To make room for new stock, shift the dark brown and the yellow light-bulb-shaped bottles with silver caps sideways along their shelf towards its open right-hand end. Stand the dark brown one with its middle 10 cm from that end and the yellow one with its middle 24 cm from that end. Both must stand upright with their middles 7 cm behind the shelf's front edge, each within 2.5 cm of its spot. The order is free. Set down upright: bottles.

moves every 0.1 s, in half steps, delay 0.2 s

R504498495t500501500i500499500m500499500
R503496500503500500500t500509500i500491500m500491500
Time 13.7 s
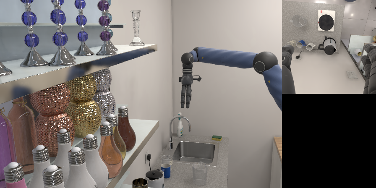C514 R568618687500600500471501404152t500408677i515590678m485590678e660553620

R503494505506502499500t500512500i500488500m500488500
R505488517510504498500t500511499i500489499m500489499e488506493
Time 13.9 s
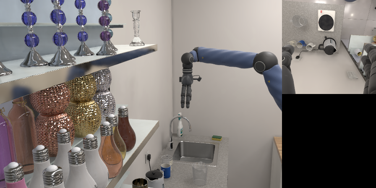C514 R568618688500600501471501404152t500411677i515587679m485587679e659553619

R506484531517504495500t500508499i500490499m500490499e483506483
R511478547523506490500t500507500i500489500m500489500e469510472
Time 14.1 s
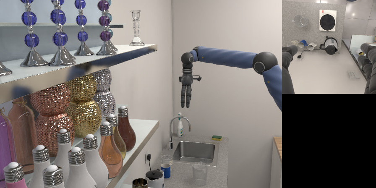C514 R568618690501600504470504405136t500420677i515578678m485578678e658553617

R511472560530508488500t500506500i500488500m500488500e452518461
R513462577538512485500t500506500i500488500m500488500e430532453
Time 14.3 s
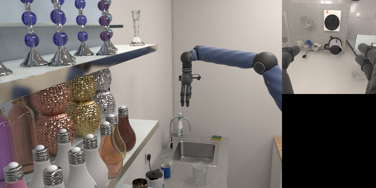C514 R569616695504599511468512406125t500424677i515572678m485572678e656554614

R512456590543514481500t500507500i500488500m500488500e406552457
R513450598547516476500t500508500i500488500m500488500
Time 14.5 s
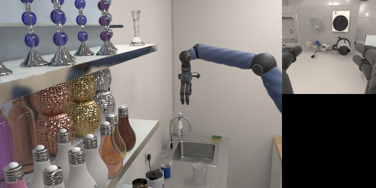C514 R570612704510597523465525410114t500428677i515564678m485564678e651556609

R515448599551516472500t500508500i500488500m500488500
R517448593554516469500t500509500i500488500m500488500
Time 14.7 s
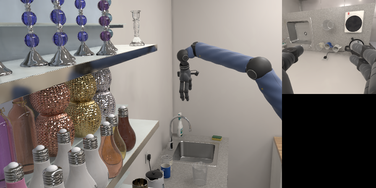C514 R572607715520591537463541417102t500433677i515557678m485557678e641561606

R516446582552516467500t500509500i500489500m500489500e376614498
R518446571550516466500t500510500i500495500m500495500e386620514
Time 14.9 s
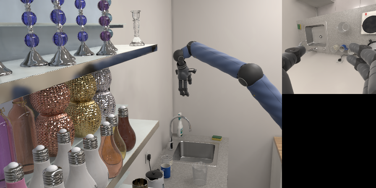C514 R573603726531581550464559428090t500438677i515550678m485550678e630570603

R518448561550516463500t500510500i500496500m500496500
R516452547547518461500t500510500
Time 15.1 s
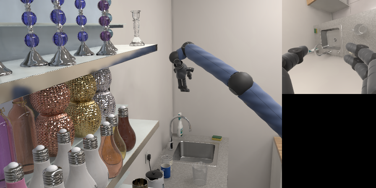C514 R575597735543567561467574441079t500443677i515545678m485545678e619581604

R513452528547518461500t500502500i500497500m500497500
R511454514547518461500t500502500i500499500m500499500
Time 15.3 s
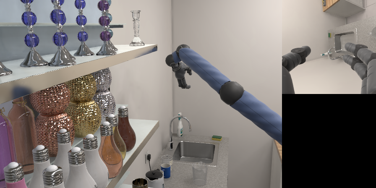C514 R577592741555550567474586456071t500450677i515544678m485544678e609593605

R509458495544518461500t500503500i500498500m500498500
R508460483543520463500t500501500i500499500m500499500
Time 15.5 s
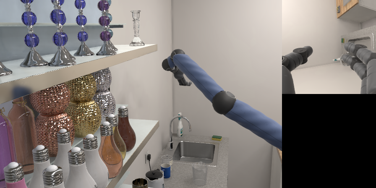C514 R579587744564532570484595472070t500450677i515543678m485543678e601607605

R508462468543520463500t500503500i500498500m500498500e446648531
R507464457543522466500t500510499i500493499m500493499
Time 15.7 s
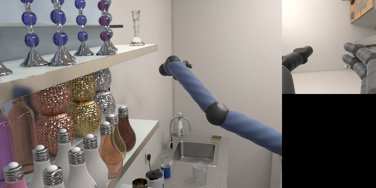C514 R579583743572513568495599486067t500453677i515542678m485542678e594622606

R505466443543522466500t500503500i500499500m500499500
R504468431543522466500t500501500i500502500m500502500
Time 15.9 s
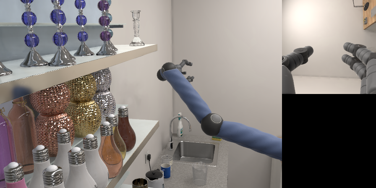C514 R580579739577495564506600501062t500455677i515540678m485540678e589637609

R502470422543522466500
R501472413545524467500i500503500m500503500
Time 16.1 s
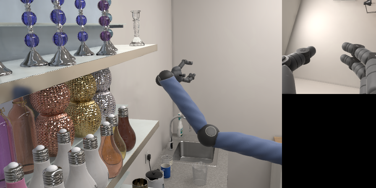C514 R581575732580477556518597515060t500457677i515540678m485540678e586653612

R500472405548524466500
R500472395549524465500
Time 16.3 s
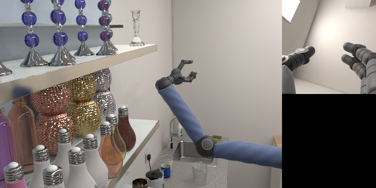C514 R580572724580460545530591528063t500456677i515542678m485542678e585670617

R498474385550524466500
R495476378550524466500
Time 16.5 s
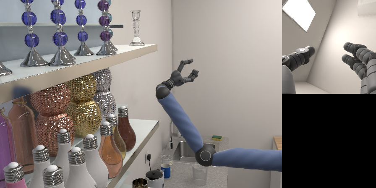C514 R580568713577445531542582539063t500456677i515542678m485542678e588686626

R494480377549524468500
R494484374551522469500
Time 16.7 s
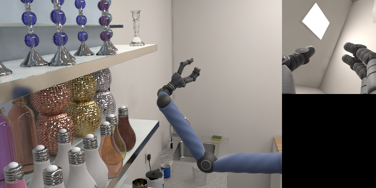C514 R580566701572432515554569549063t500456677i515542678m485542678e593700637

R492484376549522471500e585568620
R491488380547522471500e584554609
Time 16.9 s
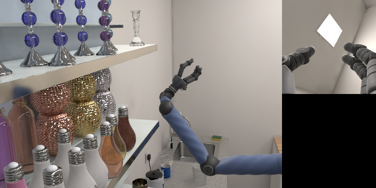C514 R579564687565424498564553555063t500456677i515542678m485542678e602709651

R491490377545520472500e584538603
R490492379545520472500e589512613
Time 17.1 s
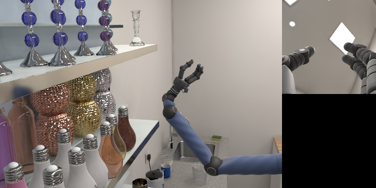C514 R578562675557420481573538558063t500456677i515542678m485542678e610715661

R488494378545520472500
R488496378545522472500
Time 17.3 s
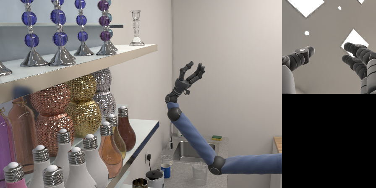C514 R576561662548419466579522558063t500456677i515542678m485542678e618717671

R485498378547522474500
R483502378546522475500
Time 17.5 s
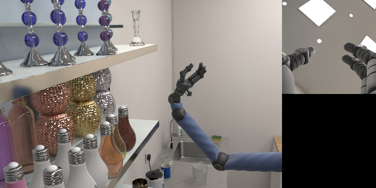C514 R575561649538422451584506554063t500456677i515542678m485542678e627714684

R478504377544522474500e595406599
R475506377544524474500e589396587
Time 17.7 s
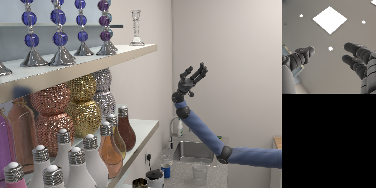C514 R573561637528428437587491548063t500456677i515542678m485542678e636706694

R472508382546526475500e580390572
R466512386544526477500e565384553
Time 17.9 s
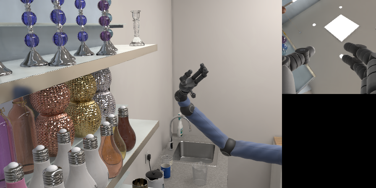C514 R570562624517436425589477539063t500456677i515542678m485542678e644695703

R461512386544528477500e552386537
R455514394542528477500e525408517
